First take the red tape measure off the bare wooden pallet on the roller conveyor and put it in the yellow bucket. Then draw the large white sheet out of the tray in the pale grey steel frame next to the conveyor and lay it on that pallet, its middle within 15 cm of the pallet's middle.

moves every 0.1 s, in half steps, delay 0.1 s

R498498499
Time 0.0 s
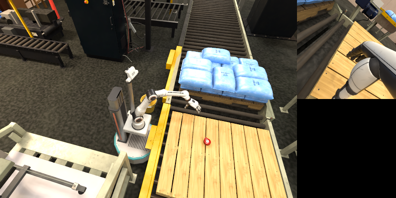C549 R631890543499600499597500475136t521485675i530648677m506649678r482650673l460647646e503796518

R506498490500502500500t500501500i500499500m500499500r500499500
R517500477500504500500
R533502459500506500500t500505501i500497501m500496500r500498500l500498501
R547506440499510498500t500503501m500499500r500499500l500499500
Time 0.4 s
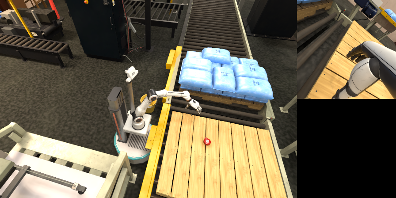C549 R635891538499600499596501472136t521487676i530647677m506647678r482648673l460646646e506797517

R554508428501512498500t500503501i500497501r500497500l500497501
R555510418501512498500i500499500m500499500r500499500l500502499
R554508414499512496500t500502500i500499500m500499500r500496500l500498502
R549510411499514496500t500509502i500497501m500497500r500495500l500496503
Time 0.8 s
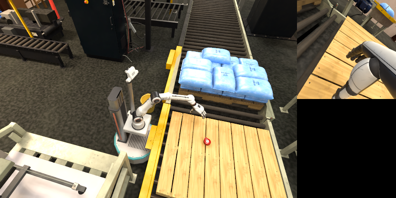C549 R647893522499600500593501464134t521490677i530644678m506646678r482646673l460646646e515803513

R546512407499514496500t500502500i500497500r500498500l500499500
R544514408499514496500t500501500i500496500m500495500r500497500l500498501
R540514407499512496500t500500499i500498499m500495500r500497500l500501500
R535516404499512496500i500498499m500495500r500496500l500496502
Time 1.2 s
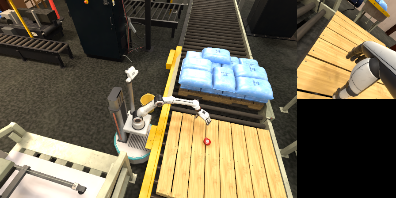C549 R656896504500600500589500455126t522493677i530640678m506642678r482642673l460643648e522808509

R531516403499512496500t500503500i500499500m500499500r500497500l501496502
R528516402497512497500t500511501i500494501m500496500r500497500l500497502
R524518401497512497500t500502500i500497500m500497500
R522518399499514496500t500505500i500496500r500497500l500499501
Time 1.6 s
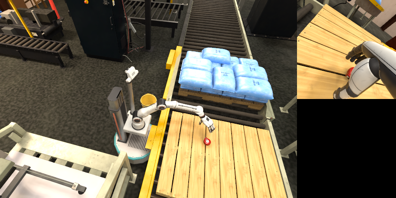C549 R663900483501600499585499448114t522501677i530635679m506637678r482637673l461637651e529815503

R518520400499512498500t500511500i500494500m500496500
R512520402498512499500t500501500i500499500m500499500r500498500
R508518409497512497500t500504500i500497500m500496500l500499500
R506514426499508496500t500492499i500503499m500499500
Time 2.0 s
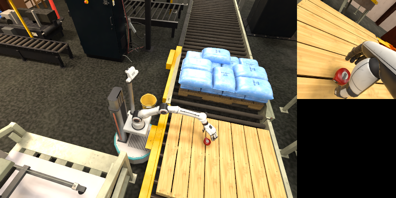C549 R667905461501600499580499440106t522506677i530631678m506634678r482635673l461635652e535824494

R503510448499506498500i500502500
R500506467498504499500
R500500485t500498500
R499498496
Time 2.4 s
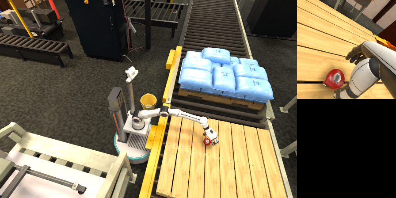C549 R668908451502600499577498437112t522500677i530633678m506633678r483635673l462630654e537828490

hold
R498498501
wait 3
R498496501
hold
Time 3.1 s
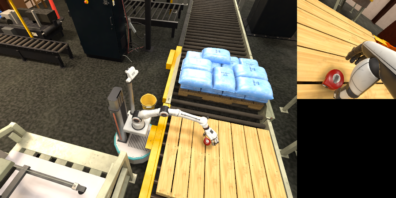C549 R668908451502600498577497437112t521500677i530633678m506633678r483635673l462630654e537828490

R496496501
hold
hold
R496514501500502500500t500502500i500498500m500499500r500498500l499504499
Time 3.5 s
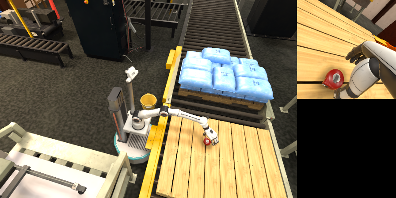C549 R667907451502600498577497437112t521500677i530633678m506633678r483635673l462630654e537827490

R495530503502502501500t500505500i500499500r500496500l499502499
R495544505502502501500t500502500m500498500r500498500
R495546503t500502500m500499500r500497500l500499500
R495548503500502500500t500510501i500495500m500497500
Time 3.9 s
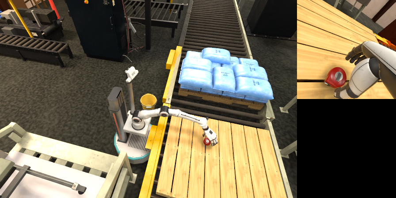C549 R667915452501600499577499436108t522503677i530632678m506632678r483632673l461632653e538829490

R498544501t500502500i500499500l500499501
R498542501i500497500m500497500r500498500
R498538501t500503500i500498500m500498500l500498501
R498532501t500499500i500499500m500498500l499500500
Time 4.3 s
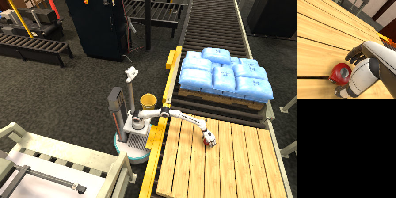C549 R666925452501600499576499435102t522506677i530629678m506629678r483629673l461631653e539832490

R500522500t500502500l500499500
R498510499t500497500i500499500
R498502499
hold
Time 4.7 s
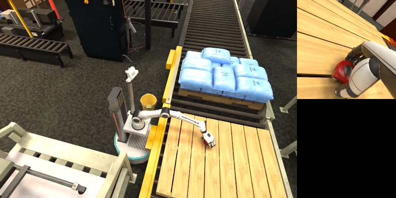C549 R666929452501600499576499435099t522507677i530628678m506627678r483628673l461630654e540833490

hold
Rt500501500i500498500m500497500r500497500l500493501
Rt500506500i500493500m500492500r500491500l500487501
Rt500510500i500489500m500488500r500488500l500485501
Rt500510500i500489500m500488500r500488500l500487500
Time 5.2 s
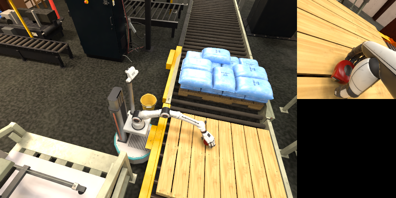C549 R666929452501600499576499435092t522509677i530622678m506622678r483622673l461619655e540833490

Rt500509500i500489500m500488500r500488500l500489500
Rt500501500i500503500m500502500r500488500l500495500
Rt500509499i500497499m500499499r500499500l500505500
Rt501522498i500491499m500496499
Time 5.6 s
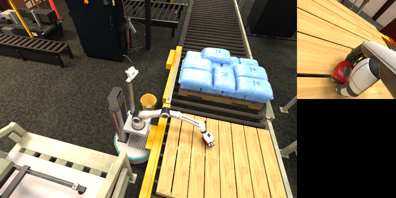C549 R666929452501600499576499435080t522514677i530616678m506615678r483607673l461607655e540833490

Rt501530496i500483498m500490498
hold
Rt502531495i499480498m500486498r500496500l500497500
Rl500496500
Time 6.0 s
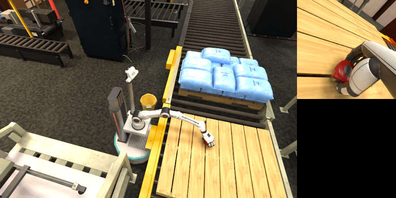C549 R666930452501600499576499435076t522518677i530615678m506615678r483610673l461613655e540833490

hold
R498494501
R498480501
R500460500
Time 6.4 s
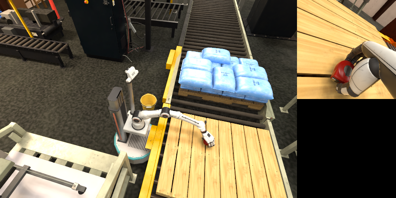C549 R666929452501600499576499435076t522518677i529615678m505614678r483607673l461610655e540833490

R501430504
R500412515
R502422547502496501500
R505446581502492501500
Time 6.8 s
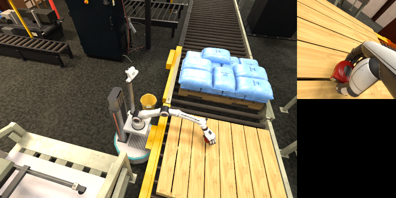C549 R667915454502600499576498435076t522518677i529615678m505614678r483607673l461610655e538829491

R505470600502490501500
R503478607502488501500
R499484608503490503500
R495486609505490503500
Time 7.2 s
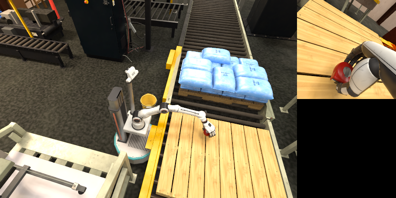C549 R668908476501600501581500441053t523532675i529604677m505607677r483607673l461610655e536825498

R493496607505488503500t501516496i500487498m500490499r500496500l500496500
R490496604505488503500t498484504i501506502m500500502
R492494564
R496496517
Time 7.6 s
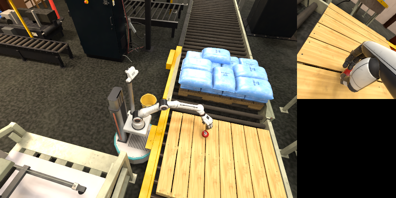C549 R667907499499600503585503448034t523542674i529596677m506599677r483603673l461606655e535822507

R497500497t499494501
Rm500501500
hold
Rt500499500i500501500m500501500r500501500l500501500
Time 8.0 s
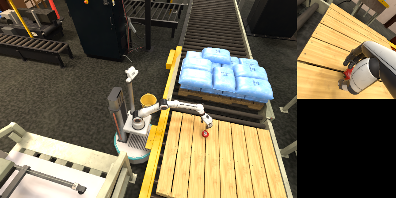C549 R666907500498600504585503448050t521531676i530602678m506602678r483603673l461606655e534822507

R499500490t500493500i500506500m500507500r500506500l500507500
R499502480500502500500t500488500i500512500m500512500r500512500l500512500
R499502471498504499500t500484500i500516500m500516500r500516500l500514500
R500502469498504499500t500483500i500517500m500517500r500517500l501512500
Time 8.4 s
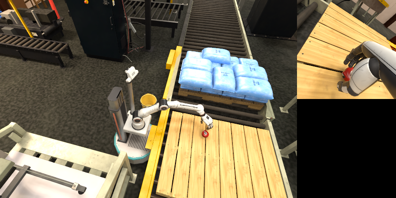C549 R667908496499600503585503447074t521520676i530614678m506614678r483615673l461618655e535822506

R501504471t500482500i500517500m500517500r500517500l501512499
R501504471500504500500t500487500i500512500m500512500r500512500l501509498
R500502469l500506498
R500502469498504499500l499505498
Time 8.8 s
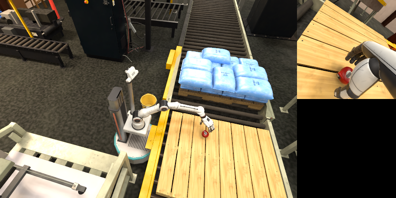C549 R667909490499600502583502445108t521502677i530631678m506631678r483632673l462631654e535823505

R501504471498504499500
R501504471
R500504469499504498500
R501502471499504498500
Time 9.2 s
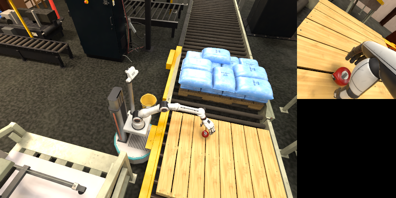C549 R668910484499600501582501443110t521501676i530632678m506632678r483633673l461635652e536824502

R501502471498504499500
R502502468
R501504471498502501500
R500502475498504501500
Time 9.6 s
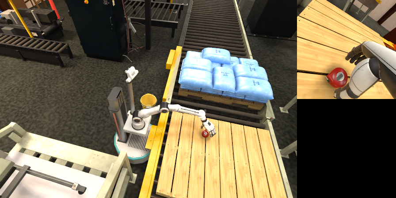C549 R668912477500600500581500441110t521501676i530632678m506632678r483633673l461635652e537826500

R500500485
hold
R498498499
hold
Rt500502500m500499500r500499500l500498501
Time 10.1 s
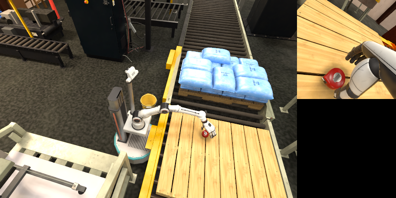C549 R668912475500600500580500440110t521501676i530632678m506632678r483633673l461635652e538827499

R495510503t500503500i500499500r500498500
R492528508500502500500t500501500i500501500r499500500l500498501
R494542508t500503500i500499500r500498500
R495548503t500509501i500496501m500497500r500497500l500498501
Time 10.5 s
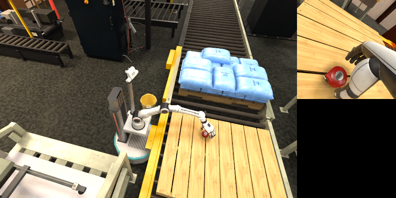C549 R668917476499600500579500439107t521503676i530632678m506631678r482632673l461633653e538827500

R498548501501502498500t500502500i500498500
R498548501t500504500i500499500m500499500r500498500l500498501
R498540501500500500500t500498500i500503500m500499500l501500500
R498530499i500498500m500498500l500499500
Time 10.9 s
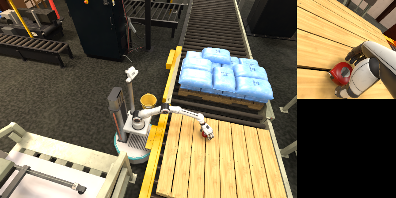C549 R667928476500600500579500438100t521508677i530630679m506629678r482628673l461630654e540831500

R499514498t500505500
R498506499t501513500i500493500m500497500
Rt500498500i500499500m500501500
R498498501m500501500
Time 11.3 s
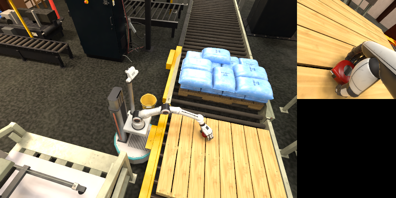C549 R667930476500600500579500438091t522514677i530625679m506627678r482628673l461630654e540831499

Rt500497500m500499500r500499500l500497501
Rt500509500i500495500m500493500r500493500l500489501
Ri500490500m500488500r500488500l500484501
Rt500509500i500490500m500488500r500488500l500487500
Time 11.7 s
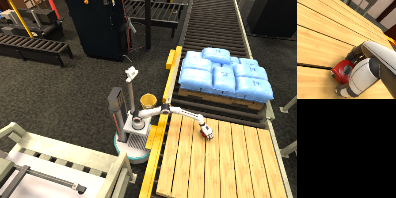C549 R667930476500600500579500438088t521514677i530624679m506623678r482624673l461621655e540831500

Rt500496500i500490500m500488500r500488500l500489500
Ri500495500m500488500r500488500l500494500
Rt500507499i500498499m500500499r500498500l500504500
Rt501525497i500494499m500502499
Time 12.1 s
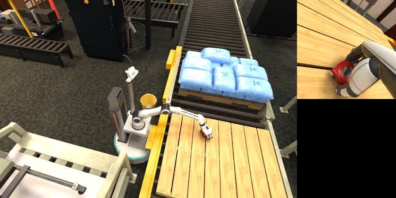C549 R667930476500600500579500438079t522512677i530613678m506610678r482608673l461610655e540831500

Rt502537495i499489499m500500499
Rt502531496i499485499m500494499
Rt502531495i499479497m500487498r500499500l500498500
Ri500477497r500496500l500496500
Rm501487498
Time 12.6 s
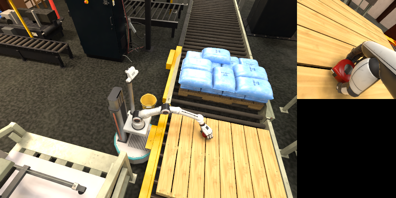C549 R667931476500600500579500439075t522520676i530617678m505615678r482611673l461613655e540831500

Ri499479497r500498500
R498486501
R500468500
R501440502
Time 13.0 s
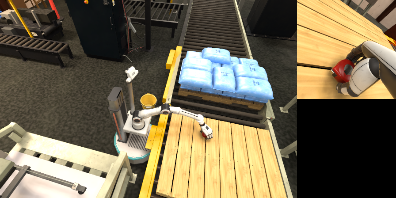C549 R667930476500600500579500438075t522519677i530616678m506615678r482608673l461611655e540831500

R498414509
R497420538500496500500
R494444574501492502500
R492476597501490504500
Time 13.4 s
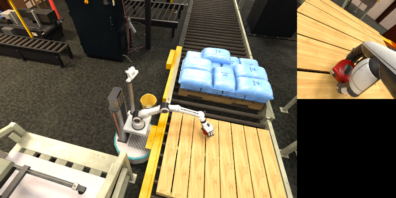C549 R667914482500600500580500440075t522519677i530616678m506615678r482608673l461611655e536825503

R490488606503488503500
R486494607503488503500
R482496606503488503500
R480496606503488503500
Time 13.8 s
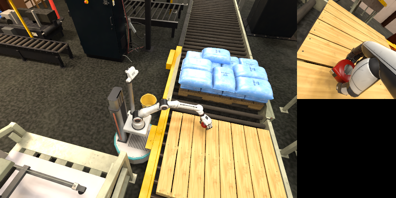C549 R665913502498600501584502446075t522519677i530616678m506615678r482608673l461611655e535823509

R478494605503488503500
R473494604503488503500
R468496601501490504500
R465496604501490504500
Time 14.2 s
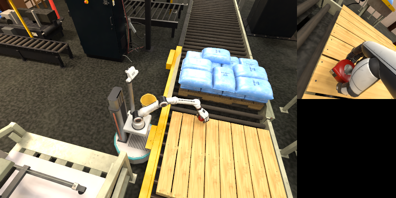C549 R660913528495600501589505455075t522519677i530616678m506615678r482608673l461611655e532820520

R464496602503488503500
R462496599503486503500
R457498598501488504500
R455496596501488504500
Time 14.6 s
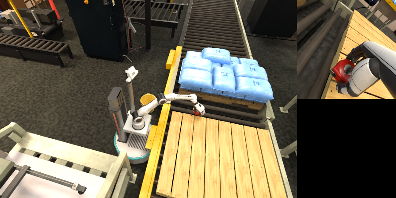C549 R653913548493600501592507462075t522519677i530616678m506615678r482608673l461611655e529819526

R451496599501488504500
R450496594501488504500
R445498593501488504500t500531495i500479498
R444498589501488504500
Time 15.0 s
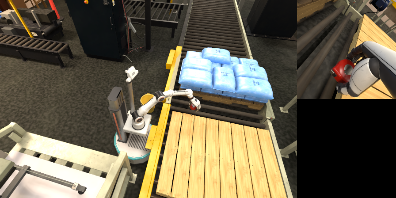C549 R643913570491600500595509470075t522519677i530616678m506615678r482608673l461611655e525817534

R441496592501486504500
R438494588501486504500
R436494587501486504500
R433496583501486502500
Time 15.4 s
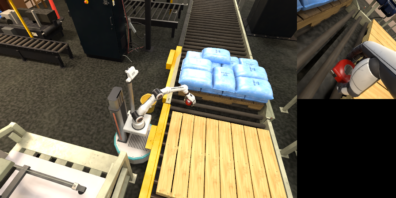C549 R630913590488599498597511480075t521519677i530616678m506615678r482608673l461611655e519815540

R432496582501486502500
R428494581501486502500
R426494581501486502500
R425494577501486502500t503531495
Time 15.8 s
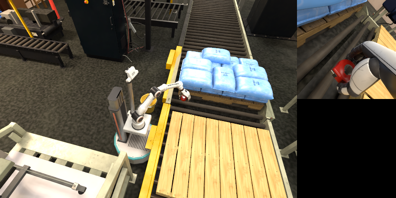C549 R615913609488599496599512490075t521519677i531616678m506615678r482608673l461611655e513813546

R424494575501486504500
R422490574501486502500
R420490572500484500500
R417490571502484499500
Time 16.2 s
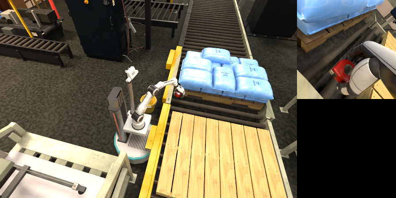C549 R599913626487599495599513501075t521519677i531616678m506615678r482608673l461611655e506812552

R415490570502484501500
R416490565502484501500
R412488566502482499500
R413486564502482499500
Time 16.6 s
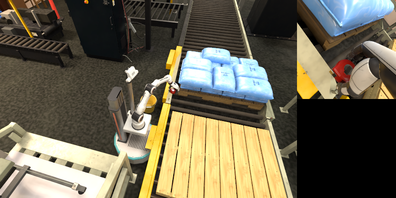C549 R578911643489599493598512515075t522519677i531616678m506615678r482608673l461611655e496809556

R413484562502482499500
R410484560503482497500
R409482557503482497500
R407480555504480499500
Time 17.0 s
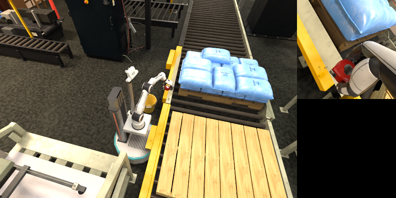C549 R561909655492599493596510527075t522519677i531616678m506615678r482608673l461611655e490808558

R406480553504480499500
R408480551503480497500
R405480549505480497500
R402478546506480498500
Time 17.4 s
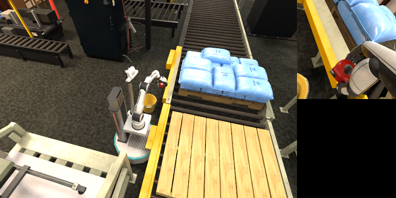C549 R538905669496600494590506543075t522519677i531616678m506615678r482608673l461611655e480806560

R401478542506480498500
R403478540506480498500
R402478536506480498500
R401476534505482497500
